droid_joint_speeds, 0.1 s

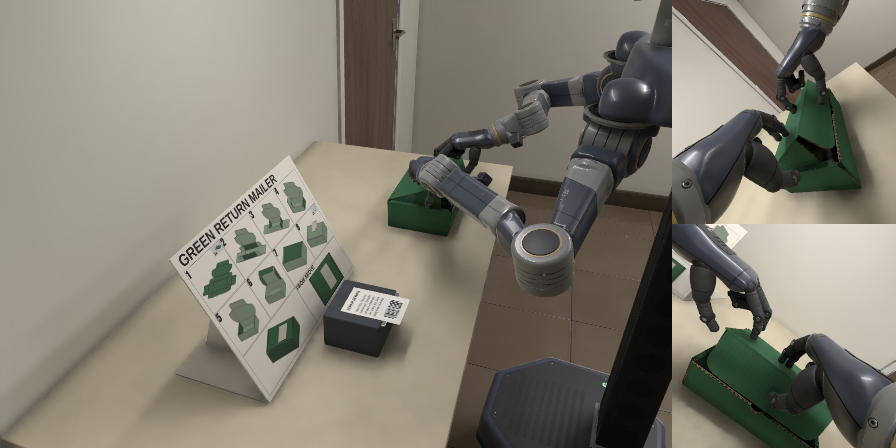R joints 30 67 -98 125 8 -82 81, 439 -1 120, 36 15 -92, 89 23 38, 47, tips 15 14 124, 24 76 125, 6 76 125, -10 40 63, -22 39 57. L joints 73 69 -95 108 109 -38 -51, 458 118 117, 26 -38 -89, -35 82 -45, 56, tips 15 -11 124, 23 -82 126, 6 -82 125, -10 -40 66, -21 -39 60. Torso joints 569. Base. Camera 102 1275 742, 40 -76 -51, -89 -46 -2

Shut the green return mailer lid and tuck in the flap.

[0.04, -0.07, -0.19, 0.01, -0.26, 0.02, 0.06, 0.68, 0.000, 0.000, 0.000, 0.000, 0.000, 0.000, 0.000, 0.000, 0.000, 0.000, 0.000, 0.000, 0.000, 0.000, 0.000, 0.07, -0.21, -0.02, -0.05, 0.04, -0.04, -0.28, 0.42, 0.000, 0.000, 0.000, 0.000, 0.000, 0.000, 0.000, 0.000, 0.000, 0.000, 0.000, 0.000, 0.000, 0.000, 0.000, 0.000, 0.000, 0.000, 0.00]
